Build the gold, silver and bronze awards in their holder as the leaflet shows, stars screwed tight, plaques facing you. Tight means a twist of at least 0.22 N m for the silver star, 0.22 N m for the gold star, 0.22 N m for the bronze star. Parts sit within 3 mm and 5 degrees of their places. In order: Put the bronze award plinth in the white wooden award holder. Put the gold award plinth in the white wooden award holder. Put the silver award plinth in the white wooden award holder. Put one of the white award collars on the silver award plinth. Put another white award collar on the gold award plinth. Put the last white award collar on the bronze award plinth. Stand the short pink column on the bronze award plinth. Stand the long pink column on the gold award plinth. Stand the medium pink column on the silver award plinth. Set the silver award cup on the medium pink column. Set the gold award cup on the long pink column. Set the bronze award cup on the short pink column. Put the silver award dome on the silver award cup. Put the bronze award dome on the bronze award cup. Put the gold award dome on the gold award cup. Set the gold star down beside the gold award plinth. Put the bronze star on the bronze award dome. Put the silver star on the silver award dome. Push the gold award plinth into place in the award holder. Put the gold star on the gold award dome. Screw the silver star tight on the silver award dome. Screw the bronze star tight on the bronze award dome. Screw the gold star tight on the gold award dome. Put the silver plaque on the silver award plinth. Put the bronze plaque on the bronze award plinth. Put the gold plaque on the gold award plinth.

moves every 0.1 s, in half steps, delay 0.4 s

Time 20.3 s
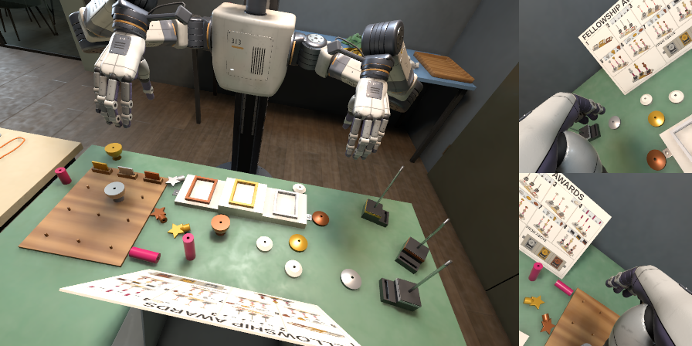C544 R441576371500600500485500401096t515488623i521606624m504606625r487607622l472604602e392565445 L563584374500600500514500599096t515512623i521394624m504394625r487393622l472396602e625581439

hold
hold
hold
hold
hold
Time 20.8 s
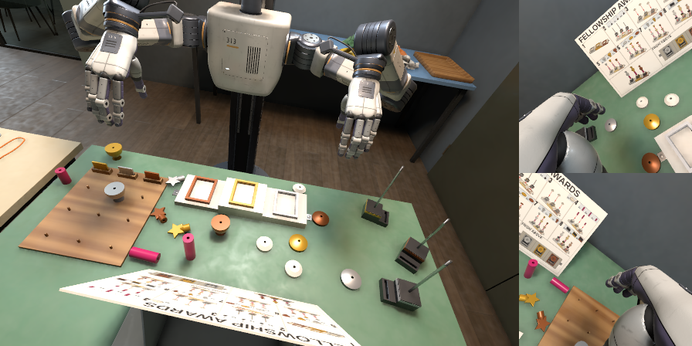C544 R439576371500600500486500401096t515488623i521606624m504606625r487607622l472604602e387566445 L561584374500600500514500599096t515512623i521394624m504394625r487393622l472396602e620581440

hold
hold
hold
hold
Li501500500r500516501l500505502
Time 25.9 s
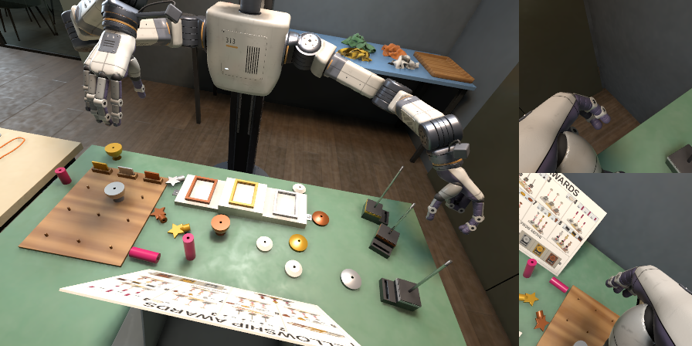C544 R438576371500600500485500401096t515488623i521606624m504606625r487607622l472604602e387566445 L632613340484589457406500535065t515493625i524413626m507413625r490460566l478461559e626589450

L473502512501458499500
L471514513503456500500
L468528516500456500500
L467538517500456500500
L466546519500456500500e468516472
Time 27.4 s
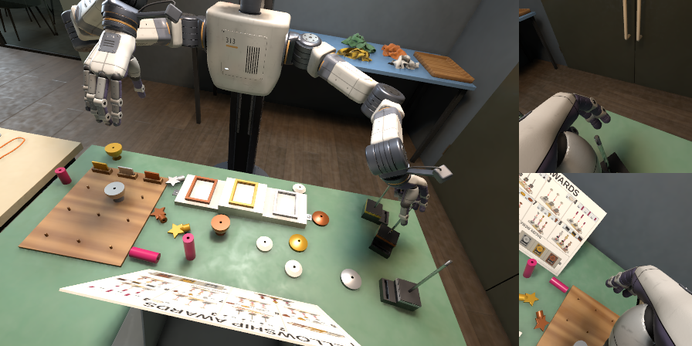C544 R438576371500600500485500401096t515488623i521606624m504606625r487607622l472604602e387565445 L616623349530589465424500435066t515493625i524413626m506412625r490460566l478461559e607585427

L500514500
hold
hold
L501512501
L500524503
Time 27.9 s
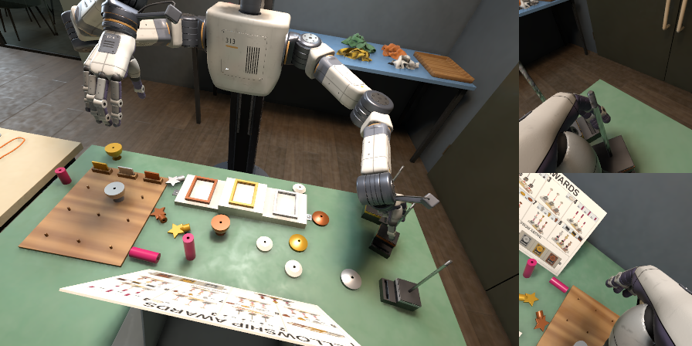C544 R438576371500600500485500401096t515488623i521606624m504606625r487607622l472604602e387566445 L614639350537589474442500419066t515493625i524413626m506412625r490460566l478461559e598590421

L501540504
L500544503
L500540503500502500500
L499530501t500497500i500504500m500505500
L499520501
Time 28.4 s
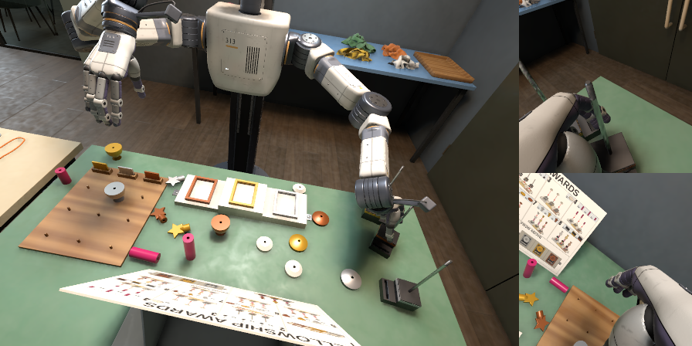C544 R438576371500600500485500401096t515488623i521606624m504606625r487607622l472604602e387566445 L614642351537589474442500419066t515493625i524413626m506412625r490460566l478461559e597591421

L500512500t500496500i500504500m500505500
L500506500t500497500i500504500m500505500
Lt500497500i500505500m500505500
Lt500497500m500505500
Lt500496500i500505500m500505500
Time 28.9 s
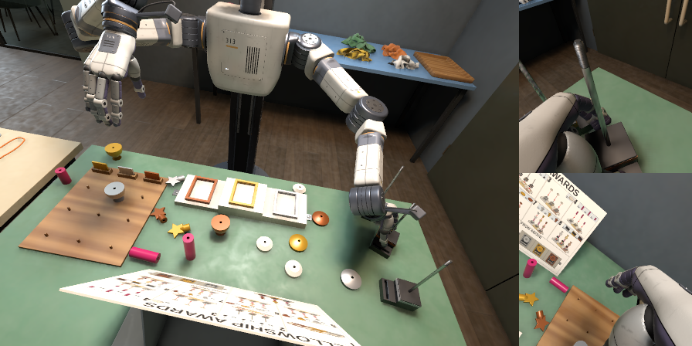C544 R438576371500600500485500401096t515488623i521606624m504606625r487607622l472604602e387566445 L614650351537589474441500419060t515491625i524416626m506417625r490460566l478461559e596595422

Li500505500m500505500
Lt500496500i500506500m501500500
Lt500499500i500501500m500501500
Lt500491499i500504499m500505499r500500499
Lt501483497i499508498m500510497r500500497l501500497
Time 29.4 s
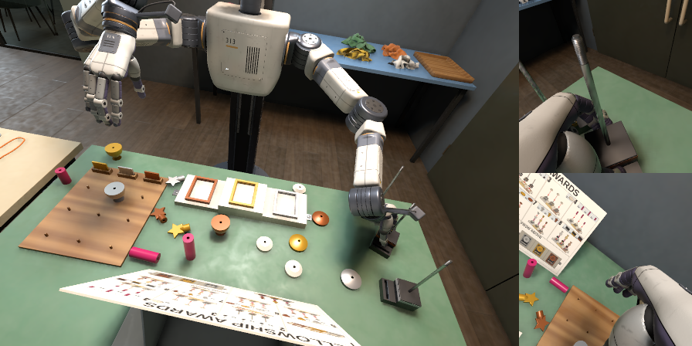C544 R438576371500600500485500401096t515488623i521606624m504606625r487607622l472604602e387566445 L614650351537589474441500419049t515486625i524422626m506423626r490460566l478461559e596595422

Lt501478496i499511498m500511497
L500498500r500500497
L499492501t501478496i499512498m499513497r500500497l501500498
L497478500500502500500l500500498
L491462503499506501500r500500497l500500498
L471460508499518501500t503477495r500500497l500500498
L449466516500530500500e536484521
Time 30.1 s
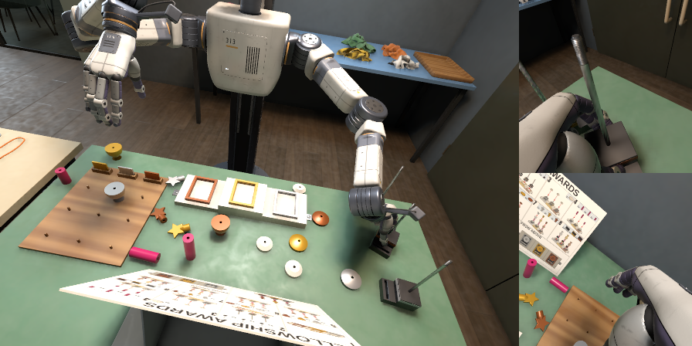C544 R438576371500600500485500401096t515488623i521606624m504606625r487607622l472604602e387566445 L614650351537589473441500419045t515484625i524424625m507424625r490460563l479461557e596595422

L434474518500540500500r499499497l500499498e537488525
L430478519500542500500e533490524
L432482518500544500500e528494521
L432482518500542500500e521490513
L432482518500542500500r500498499l500499499
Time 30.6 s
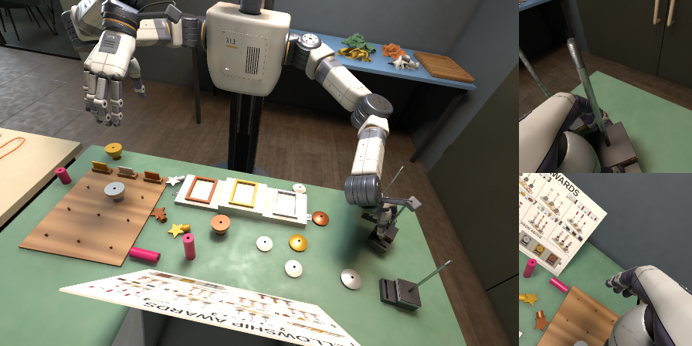C544 R438576371500600500485500401096t515488623i521606624m504606625r487607622l472604602e387566445 L609644352533589469433500426045t515485625i524425625m506425626r491460559l479461553e601593424

L432480518500542500500
L430480516500544500500
L429482518501544501500
L430482516501542501500
L429480518500542500500e504488502
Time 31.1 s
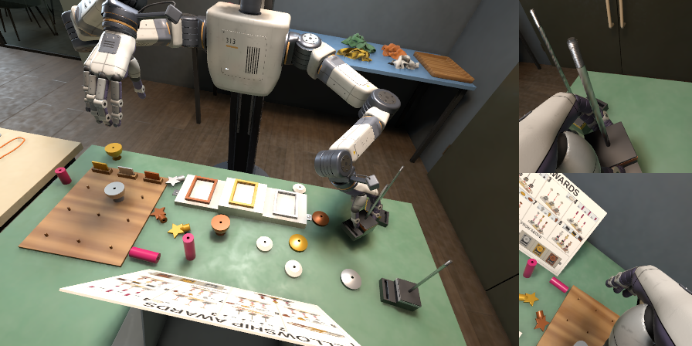C544 R438576371500600500485500401096t515488623i521606624m504606625r487607622l472604602e387566445 L592640356521589459411500454045t515485624i524425625m506425626r490459557l478459552e608591429

L427480516500542500500e503488500
L426480518500544500500e503488500
L426480518500544500500e497494497
L426480518499542501500e496492496
L423480518500542503500e495492494
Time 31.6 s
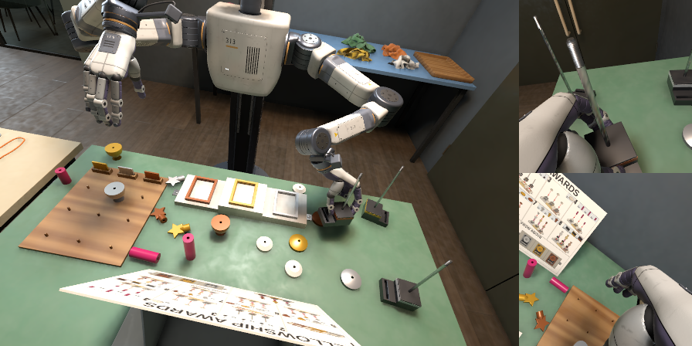C544 R438576371500600500485500401096t515488623i521606624m504606625r487607622l472604602e387566445 L575636360505589455401500489045t515485624i524425625m506425626r490458556l478459551e610589430

L422478516501544501500e493492493
L420478518500544500500e490490490
L420478518500544500500
L419478519500542500500
L416478519500542500500
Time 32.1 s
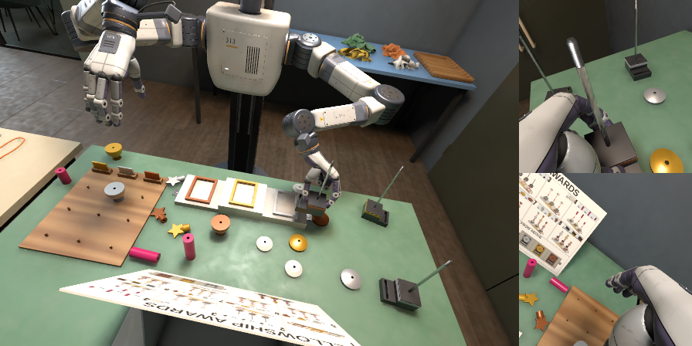C544 R438576371500600500485500401096t515488623i521606624m504606625r487607622l472604602e387565445 L556632364489589456403500524045t515485624i524425625m506425626r490458556l478459551e609587429

L412476517499542501500
L409476517500542503500e475488479
L406474520501544501500t504477495m500512496l500499500
L403476520500544500500
L403478520500544500500
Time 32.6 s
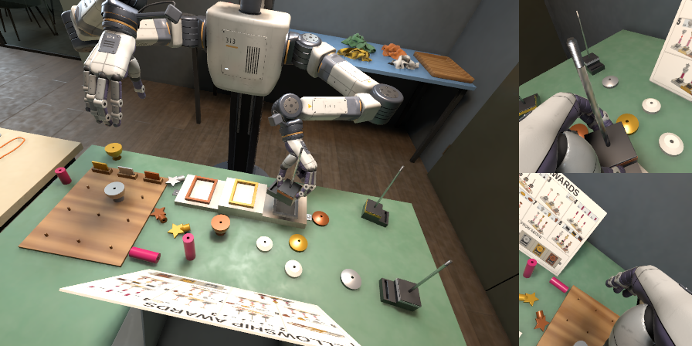C544 R438576371500600500485500401096t515488623i521606624m504606625r487607622l472604602e387565445 L536627368475589463418500557045t515485624i524425625m506425626r490458556l478459551e606586426

L403480520500542500500e463492475
L406488517501542501500e458492476
L410498516500542500500e461496479
L415514515500544500500e462508483
L418526515499544501500e469518488
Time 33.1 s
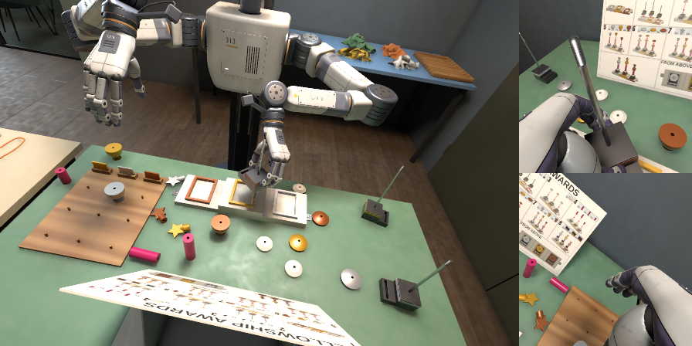C544 R438576371500600500485500401096t515488623i521606624m504606625r487607622l472604602e387565445 L512622373463589474443500582045t516485624i524425625m506425625r490457556l478458551e598584421

L420544512500544503500e472526491
L426554509500542503500e471528492
L435568507501540501500t501477495e472530494
L442572505500538500500e475536496
L456562506500530500500e479530498
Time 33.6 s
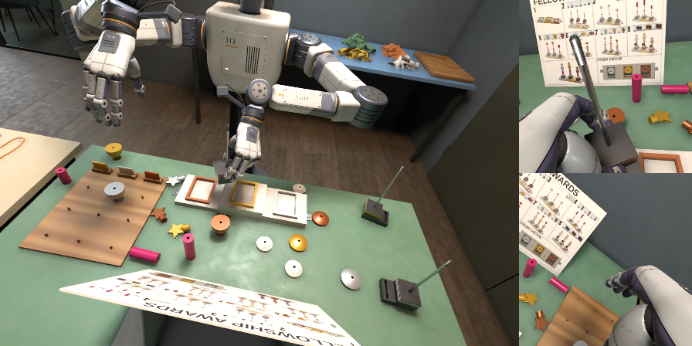C544 R438576371500600500485500401096t515488623i521606624m504606625r487607622l472604602e387565445 L490623378457590489476500597045t516485624i524425625m506425625r490457556l478458551e588585416

L470544503499520501500e486520500
L486520502499510501500
hold
hold
hold
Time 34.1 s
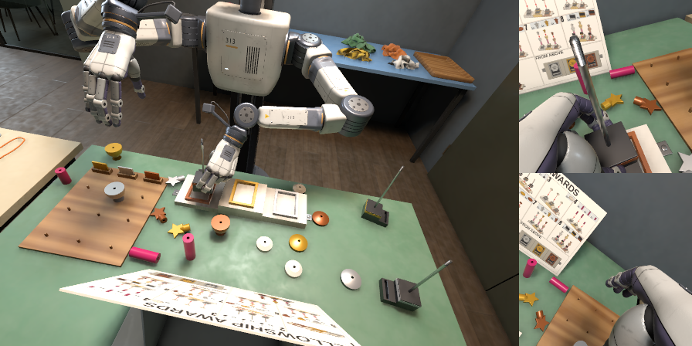C544 R438576371500600500485500401096t515488623i521606624m504606625r487607622l472604602e387565445 L475639380456589504508500600045t516485624i524425625m506425625r490457556l478458551e581592414

hold
L500502500
L500506500499502499500
L500512503
L501514501
L501516501
L500516500
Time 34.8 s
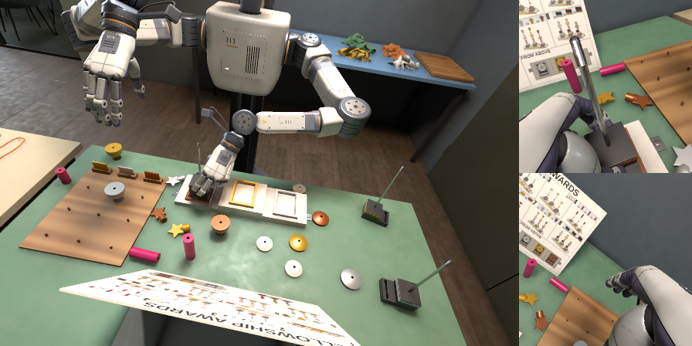C544 R438576371500600500485500401096t515488623i521606624m504606625r487607622l472604602e387565445 L473642380455589505513500599045t516485624i524425625m506425625r490457556l478458551e580593414

hold
hold
Lt499478496
hold
hold
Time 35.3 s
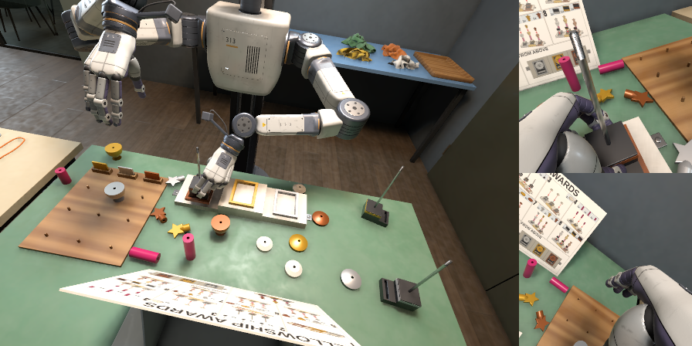C544 R438576371500600500485500401096t515488623i521606624m504606625r487607622l472604602e387565445 L473644380456589506514501599045t517484624i524424626m506425626r490457556l478458551e580595414

L500500503
L500490503
L499480501
L500476500
L501480499
hold
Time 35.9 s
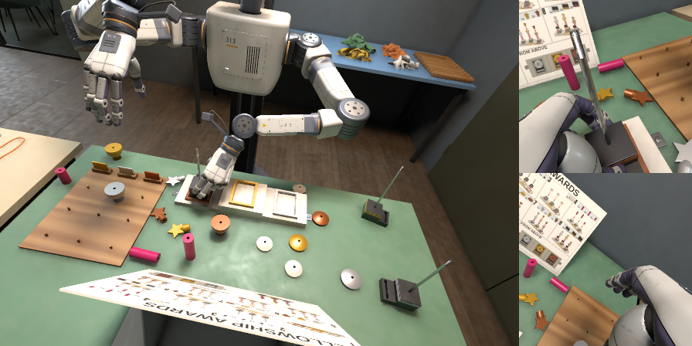C544 R438576371500600500485500401096t515488623i521606624m504606625r487607622l472604602e387565445 L473644380456589507514499599045t517484624i524424626m506425626r490457556l478458551e580595414

L500496500499500501500
hold
hold
hold
L501502501500496500500
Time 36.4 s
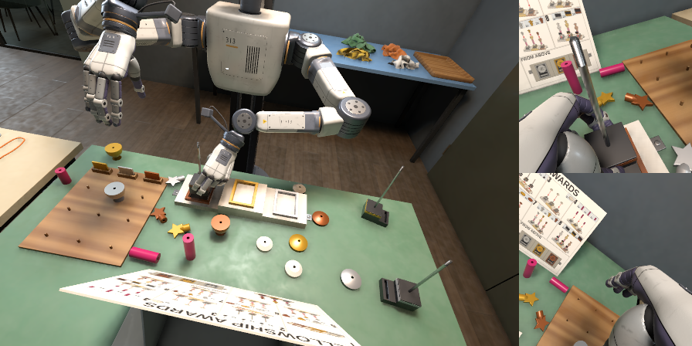C544 R438576371500600500485500401096t515488623i521606624m504606625r487607622l472604602e387565445 L473641380456590505514501599045t514485624i524425625m506425625r490457556l478458551e580593414

L500508503499494499500
L497514503
L499516501500498500500t503477496e493502498
L500516500
L501516501
hold
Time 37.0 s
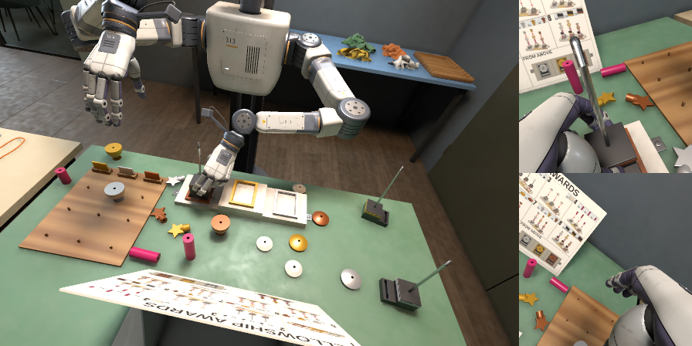C544 R438576371500600500485500401096t515488623i521606624m504606625r487607622l472604602e387565445 L473642380455589504512502599045t514485624i524425625m506425625r490457556l478458551e580594414

hold
hold
L499500501
L499488501
L499478501
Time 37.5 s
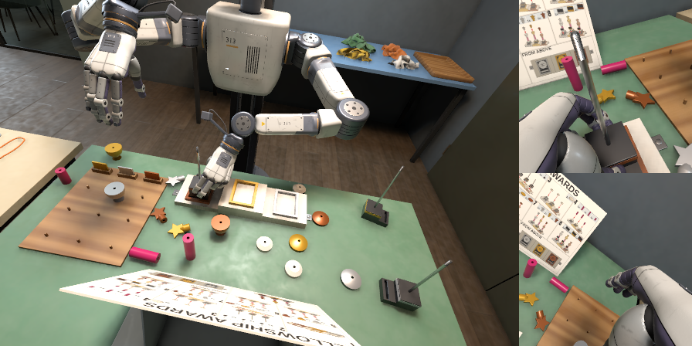C544 R439576371500600500485500401096t515488623i521606624m504606625r487607622l472604602e387565445 L473644380455589504511501599045t516484624i524425626m506425626r490457556l478458551e580595414

L500472500
L503478500
hold
hold
hold
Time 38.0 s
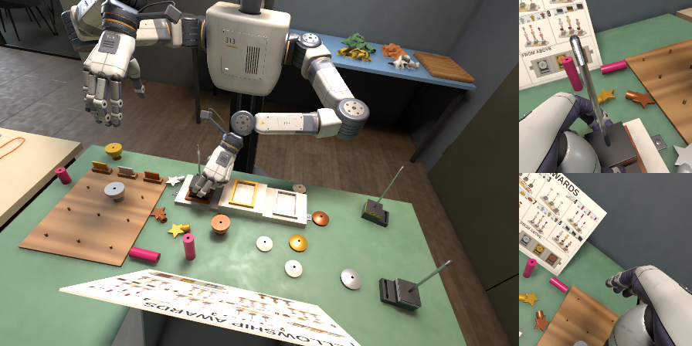C544 R438576371500600500485500401096t515488623i521606624m504606625r487607622l472604602e387566445 L473642380456590504511501599045t515485624i524425625m506425625r490457556l478458551e580594414

L500498500
L500502500
L499510501500502500500
L499518501
L499520501
L500518500
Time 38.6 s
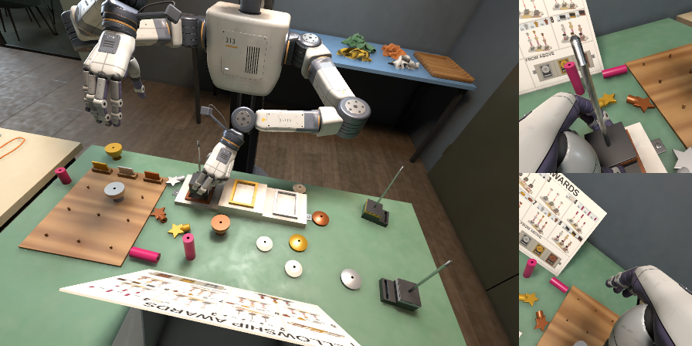C544 R438576371500600500485500401096t515488623i521606624m504606625r487607622l472604602e387565445 L473640380455589503511502599045t515485624i524425625m506425625r490457556l478458551e580593414

L501514501
L500516503
L500516503499500499500
hold
hold
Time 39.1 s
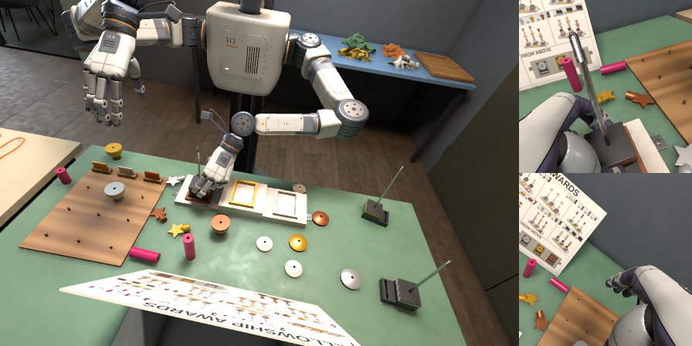C544 R438576371500600500485500401096t515488623i521606624m504606625r487607622l472604602e387565445 L473643380455589504512502599045t516485624i524425625m506425625r490457556l478458551e580595414

L500504500497500500500
L499494499
L499486496497502500500e500488497
L500480494e499484496
L502484496e500486497
L501490499
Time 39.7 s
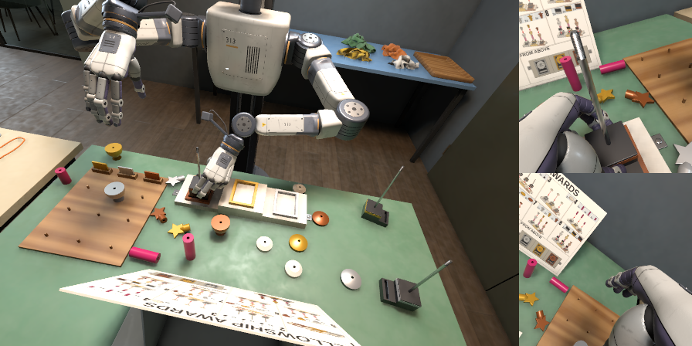C544 R438576371500600500485500401096t515488623i521606624m504606625r487607622l472604602e387565445 L473644380455589505513501599045t517484624i524424626m506425626r490457556l478458551e580595415

hold
L500496500
hold
L499498501
L499502501
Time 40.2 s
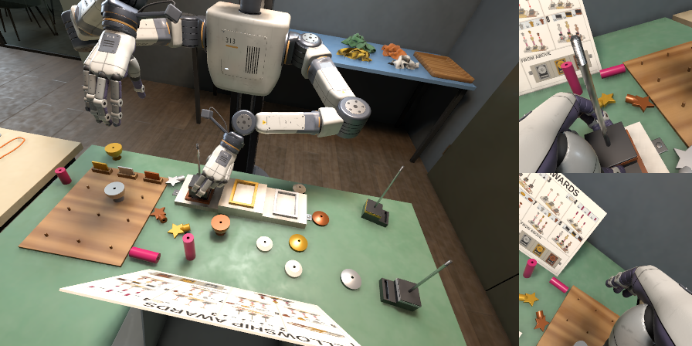C544 R438576371500600500485500401096t515488623i521606624m504606625r487607622l472604602e387565445 L473641379455589504513502599045t515485624i524425625m506425625r490457556l478458551e580593414

L500506500
L500512500
L500516500
L500516500
L500510500
hold
L501500501
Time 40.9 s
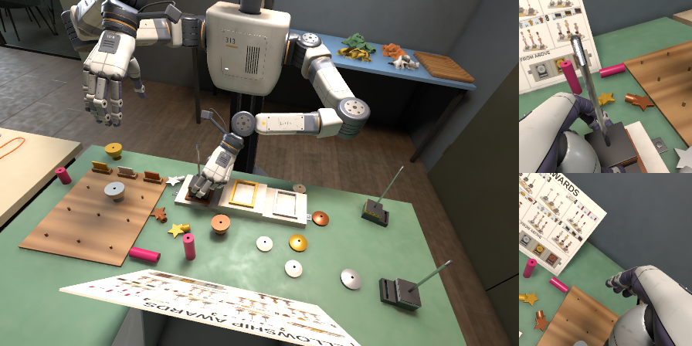C544 R438576371500600500485500401096t515488623i521606624m504606625r487607622l472604602e387565445 L472643379455589504513502599045t515485624i524425625m506425625r490457556l478458551e580594414

hold
hold
hold
L500500500t502483497i499508498m500509497
Lt501494499i500503499m500503499
Lt500501500i500499500m500499500
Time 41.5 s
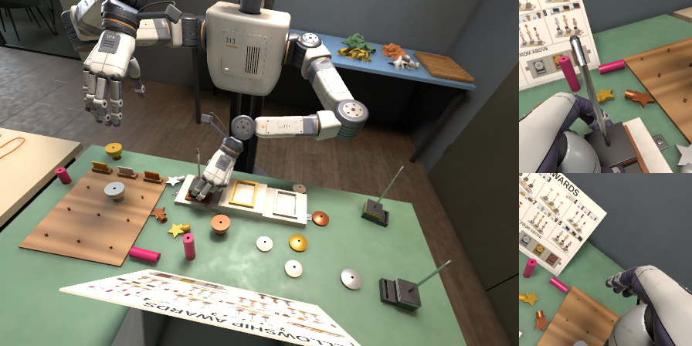C544 R438576371500600500485500401096t515488623i521606624m504606625r487607622l472604602e387565445 L472645379455589504513502599045t515485624i524425625m506425625r490457556l478458551e580596415

Lt500503500i500497500m500497500
Lt500505500i500495500m500495500
Lt500508500i500490500m500490500r500501502l501502502
Lt500505500i500493500m500492500r500502506l500501503
Lt500501500m500496500r500500505l500501504
L500498500t500503500i500495500m500495500r500501503l500501503
L503482500500502500500t500504500i500495500m500495500r500500502l501503504
L508464500500506500500r500500502l501502503
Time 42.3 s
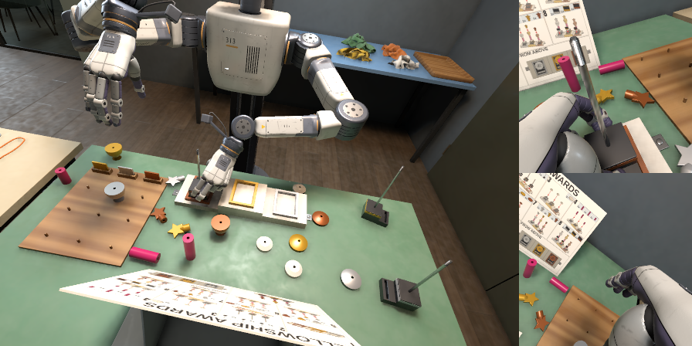C544 R438576371500600500485500401096t515488623i521606624m504606625r487607622l472604602e387565445 L472645379455589504513502599057t515491624i524419625m506419625r490458557l478458551e580596415

L530456497500518500500r500500502
L553460492501532499500r500500502l501500502
L565466491501542499500r500500502e573446522
L568470491500544500500r500500502l500499501e567446525
L565478493500544500500r500501501
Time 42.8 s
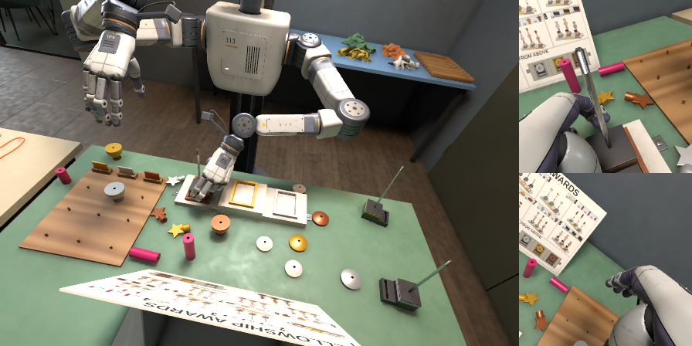C544 R438576371500600500485500401096t515488623i521606624m504606625r487607622l472604602e387565445 L473642379455589505515502599071t515496624i524410625m506410625r490459563l479462557e581594414

L564484495500542500500
L564488495500544500500
L561490495500544500500
L560494496500544500500
L558498500500544500500
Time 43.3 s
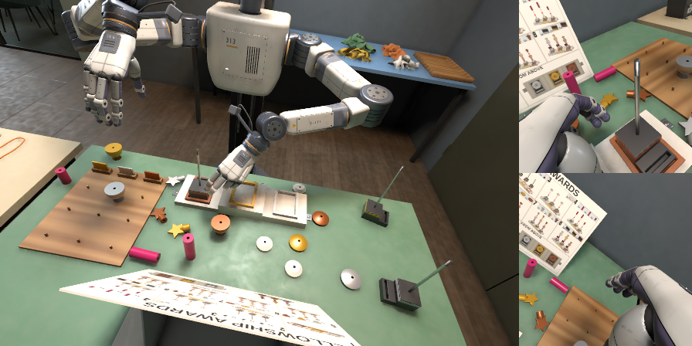C544 R438576371500600500485500401096t515488623i521606624m504606625r487607622l472604602e387565445 L487634378460590518545502590072t515497624i524410625m506410625r490459566l479461559e596583419

L558498500500546500500
L557498502500546500500
L557498502500544500500
L558498500501544499500
L558500500501544499500
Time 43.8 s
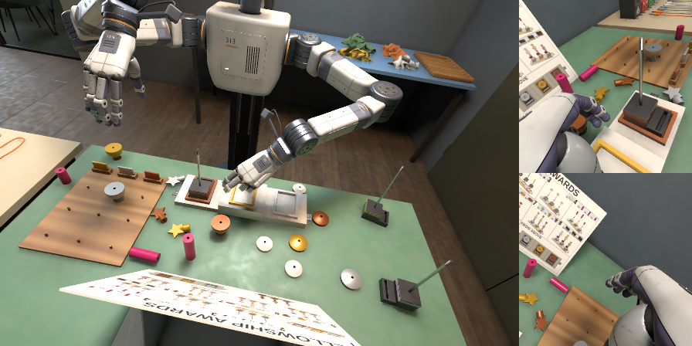C544 R438576371500600500485500401096t515488623i521606624m504606625r487607622l472604602e387565445 L502632378469590531573502568072t515497624i524410625m506410625r490460566l479461559e604583424

L555500500500544500500
L557500502500544500500e485496487
L557498502501544499500
L558496500500544497500
L555498500499544499500
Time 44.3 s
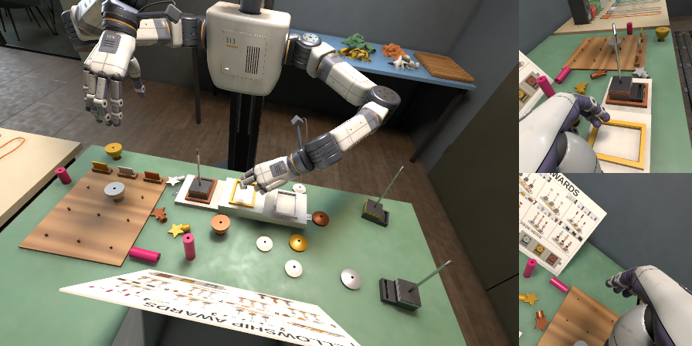C544 R438576371500600500485500401096t515488623i521606624m504606625r487607622l472604602e387565445 L517632378482590540593501537072t515497624i524410625m506410625r490460566l479461559e604587425

L555498500500544500500
L557498502501544499500
L557498502500544497500
L557498502500544497500
L557498502501544499500
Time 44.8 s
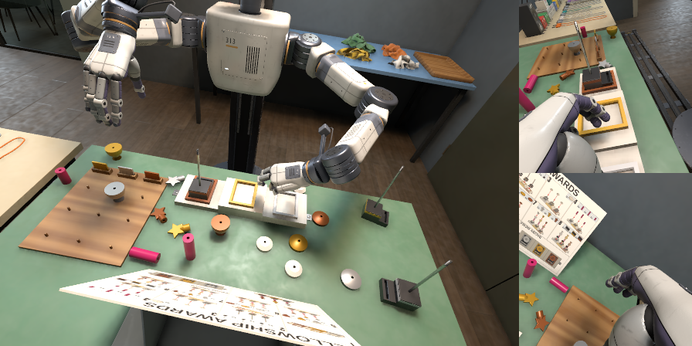C544 R438576371500600500485500401096t515488623i521606624m504606625r487607622l472604602e387565445 L531632379498590544600501502072t515497624i524410625m506410625r490460566l479461559e600587423

L558500503501544499500
L555500503500544497500e485484490
L558498503500544497500e488476490
L558496503499544499500e493470493
L556498504500544500500e495454494
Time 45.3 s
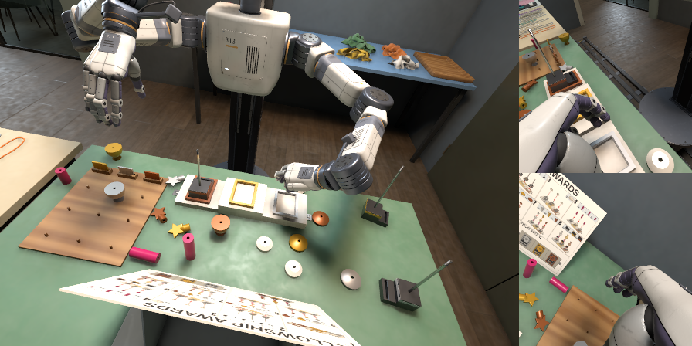C544 R438576371500600500485500401096t515488623i521606624m504606625r487607622l472604602e387565445 L546631379514590542594501465072t515497624i524410625m506410625r490460566l479461559e595586419

Re500498500 L556500504500542500500e493440493
Re500500500 L558498503501542499500e492436494
L558496503500544497500e493444498
L558496503499544499500e499454501
L558498503500544500500e503462506
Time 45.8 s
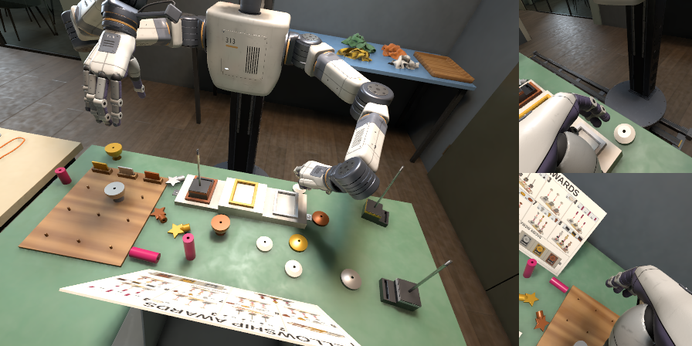C544 R438576371500600500485500401096t515488623i521606624m504606625r487607622l472604602e387565445 L560631379529590533575500434072t515497624i524410625m506410625r490460566l479461559e593580418

L559498505500542500500e510470507
L559498505501544499500e514474512
L559498505501544499500
L558500503501544499500
L559504502500544500500
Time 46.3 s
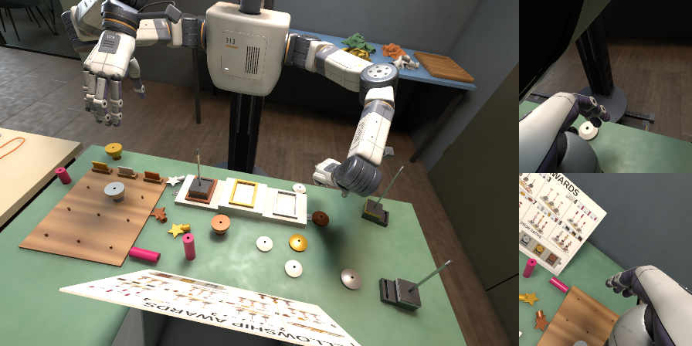C544 R438576371500600500485500401096t515488623i521606624m504606625r487607622l472604602e387566445 L574630380539590521547500412072t515497624i524410625m506410625r490460566l479461559e592567417

L562506499499544499500
L562510496499544499500
L561514495499542499500e526492519
L563520490500542500500e525496518
L561526486501542499500e522498518
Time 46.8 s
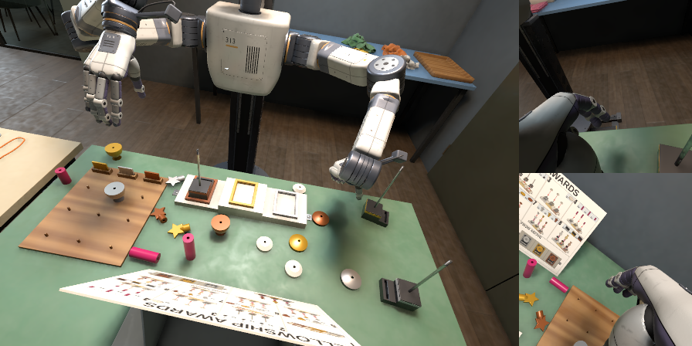C544 R438576371500600500485500401096t515488623i521606624m504606625r487607622l472604602e387566445 L589630380544590506512501401072t515497624i524410625m506410625r490460566l479461559e597563421

L561530483501542499500
L550530483499536499500
L539524486499526499500
L521514491500514500500
hold
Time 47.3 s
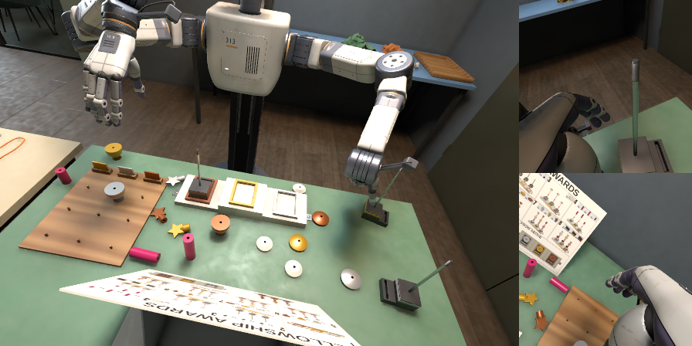C544 R438576371500600500485500401096t515488623i521606624m504606625r487607622l472604602e387566445 L604634378544589490476500403072t515497624i524410625m506410625r490460566l479461559e604562426

hold
hold
L499512501
L500526503499500499500
L500540503
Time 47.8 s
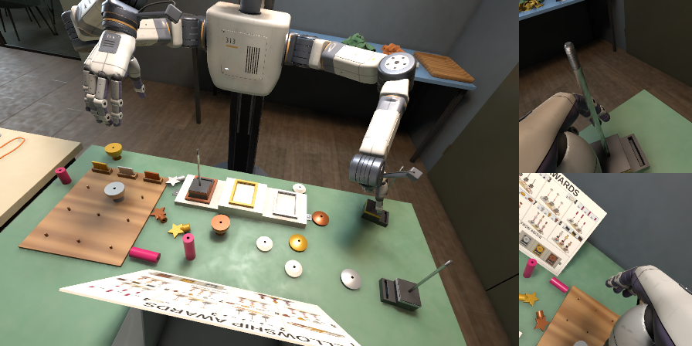C544 R438576371500600500485500401096t515488623i521606624m504606625r487607622l472604602e387566445 L612639374541589482458501409072t515497624i524410625m506410625r490460566l479461559e607563428

L500544503
L498540504
L498530504t500494500i500506500m500505500
L499518501
L500510500t500494500i500505500m500505500
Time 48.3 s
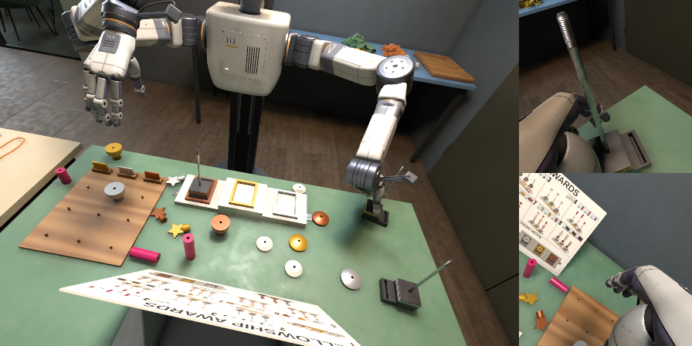C544 R438576371500600500485500401096t515488623i521606624m504606625r487607622l472604602e387566445 L612644375542589481458500409072t515497624i524410625m506410625r490460566l479461559e607565427

L500506500t500495500i500505500m500505500
Lt500495500i500505500m500505500
Lt500496500i500505500m500505500
Lt500501500i500505500m500505500
Lt500501500i500500501m500505500
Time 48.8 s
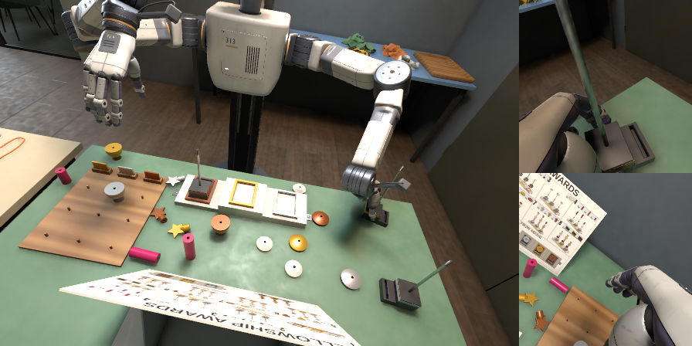C544 R438576371500600500485500401096t515488623i521606624m504606625r487607622l472604602e387566445 L612650375542589481458500409061t515491624i524416625m506415625r490460566l479461559e606569426

Lt500494500i500502500m500502499
Lt501484499i499505500m500504499r500499498l500500498
Lt501477497i499510498m500508498r500500497l501500497
Lt501477496i499511498m500510497r500500497
Lt501477496i499512498m500512497r500500497l501499497
L500498500r500500497
L500492500r500500497l500500498e507508504
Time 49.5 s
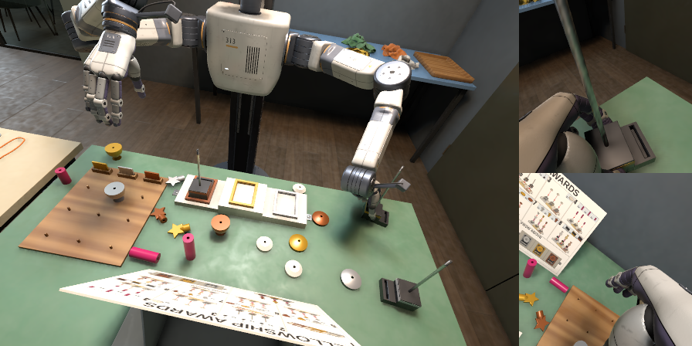C544 R438576371500600500485500401096t515488623i521606624m504606625r487607622l472604602e387566445 L612650375542589481458500409052t515488624i524421626m506420625r490460565l479461559e606569426

L499478501r500500497l500500498e510500507
L494458503500496500500
L477434508497486500500t503477496r500499497l500499498
L457416516499474499500
L441412520500464500500e485464492
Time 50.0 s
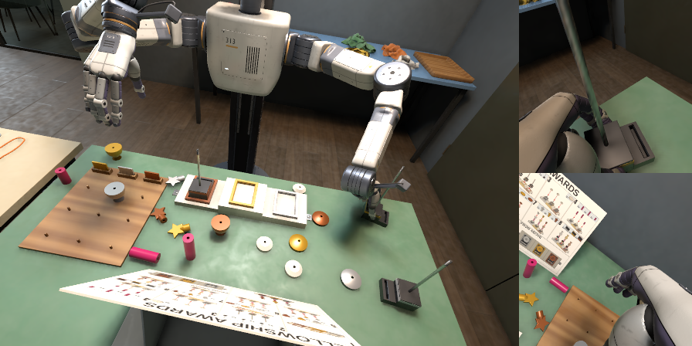C544 R438576371500600500485500401096t515488623i521606624m504606625r487607622l472604602e387566445 L612650375542589481458500409051t514487624i523421625m507421625r490460560l479460554e606569426

L433418519500460500500r499499499l500499499e476464487
L429434515500458500500e469468482
L425448511500458500500e460468478
L423462506500458500500m499511498r500498499e453472473
L419474502500456500500e450478473
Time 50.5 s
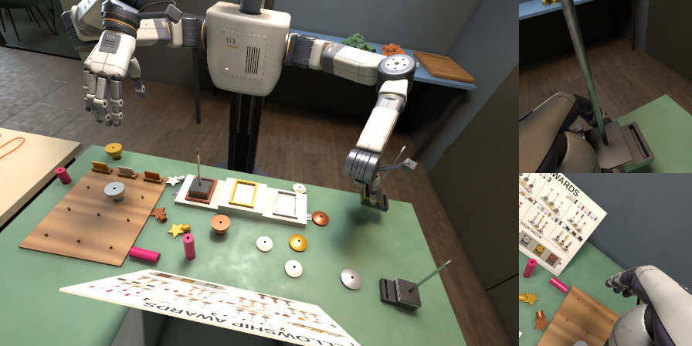C544 R438576371500600500485500401096t515488623i521606624m504606625r487607622l472604602e387566445 L604633378544589488475499403051t514487624i523421625m507421625r490459557l478459552e607564427

L418486498501458501500e451494472
L415496495501458501500e453504473
L414506493500458500500
L413510492500458500500
L413512492500458500500
